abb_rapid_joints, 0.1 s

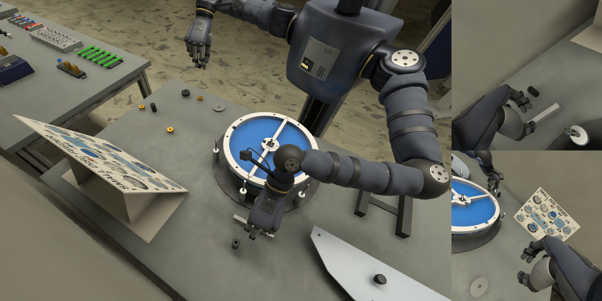R joints 96 75 -69 125 93 -77 24, 440 -251 242, 0 0 -100, 87 49 0, 24, tips 15 28 124, 24 66 126, 7 67 126, -10 41 66, -21 39 60. L joints 70 45 -72 96 41 -84 73, 626 256 54, 0 0 -100, -91 -42 0, 24, tips 15 -27 125, 23 -66 126, 6 -66 125, -10 -40 66, -21 -40 59. Torso joints 604. Base. Camera 812 346 641, -38 -47 -80, -79 61 1
T_ROB_R: MoveAbsJ [96.3,74.7,-69.2,125.5,93.0,-76.8,23.9], vmax, fine, tool0;
T_ROB_R: g_MoveTo 23.6;
T_ROB_R: Set_thumb [15.5,27.5,124.0];
T_ROB_R: Set_index [24.3,65.8,125.8];
T_ROB_R: Set_middle [6.7,66.5,125.7];
T_ROB_R: Set_ring [-9.7,40.8,65.5];
T_ROB_R: Set_little [-21.4,39.0,59.6];
T_ROB_L: MoveAbsJ [70.3,45.0,-72.1,96.1,41.5,-83.8,73.3], vmax, fine, tool0;
T_ROB_L: g_MoveTo 23.9;
T_ROB_L: Set_thumb [14.8,-27.5,124.6];
T_ROB_L: Set_index [23.4,-66.4,125.6];
T_ROB_L: Set_middle [6.3,-66.3,125.2];
T_ROB_L: Set_ring [-9.9,-40.3,66.2];
T_ROB_L: Set_little [-21.3,-39.5,59.3];
Set_torso [603.5];
Set_base [0.0,0.0,0.0];

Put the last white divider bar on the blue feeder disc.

T_ROB_R: MoveAbsJ [96.2,74.8,-69.1,125.3,93.3,-76.6,23.2], vmax, fine, tool0;
T_ROB_R: g_MoveTo 23.9;
T_ROB_R: Set_thumb [15.5,27.6,124.0];
T_ROB_R: Set_middle [6.7,66.3,126.1];
T_ROB_R: Set_ring [-9.7,40.6,65.0];
T_ROB_R: Set_little [-20.8,38.8,59.1];
T_ROB_L: MoveAbsJ [69.1,44.7,-72.7,95.9,39.8,-83.3,74.5], vmax, fine, tool0;
T_ROB_L: g_MoveTo 24.0;
T_ROB_L: Set_thumb [14.6,-27.3,124.9];
T_ROB_L: Set_index [23.4,-66.3,125.6];
T_ROB_L: Set_middle [6.2,-66.5,125.3];
T_ROB_L: Set_ring [-10.0,-40.3,66.1];
T_ROB_L: Set_little [-21.1,-39.5,59.3];
